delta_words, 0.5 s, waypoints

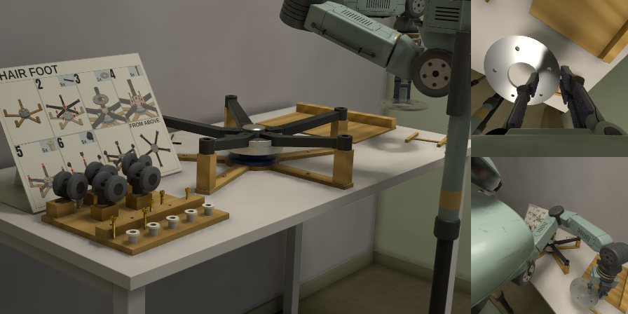R 471 377 2079, 1 100 1, 15 -1 99, 39. Base. Camera 513, 1 26 96, 100 -3 0

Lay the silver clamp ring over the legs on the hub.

R left 172 up 42 near 86 tipnear 1 close 9 B500500500
